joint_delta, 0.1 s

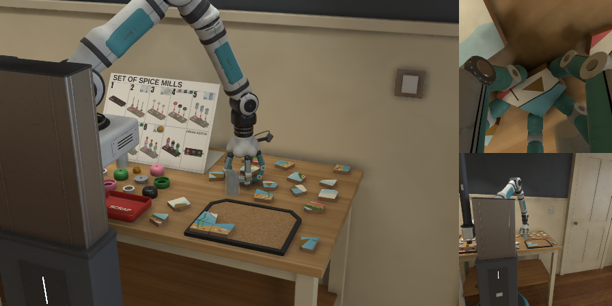R joints 40 44 110 0 26 140, 429 -311 16, 0 0 -100, -100 1 0, 44, tips 0 -28 146, 34 -11 146, 16 23 147, -20 27 146, -36 -11 147. Torso joints 783. Base. Camera -1044 -850 781, 85 34 -40, 37 -93 -1

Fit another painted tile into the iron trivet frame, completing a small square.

R500499500500501500485t500507497i487504495m493490495r507490496l513503496 B500500500
